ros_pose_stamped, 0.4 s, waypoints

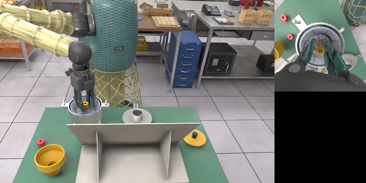R 670 -279 158, -1 -1 -100, -38 92 0, 37. Camera 1412 -339 728, -76 30 -57, 34 94 5
pose: {position: {x: 0.6695, y: -0.2793, z: 0.1584}, orientation: {x: 0.194, y: -0.981, z: 0.002, w: 0.004}}
gripper: {position: 0.0368}

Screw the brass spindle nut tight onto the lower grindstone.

pose: {position: {x: 0.6695, y: -0.2795, z: 0.1586}, orientation: {x: 0.194, y: -0.981, z: 0.002, w: 0.004}}
gripper: {position: 0.0000}
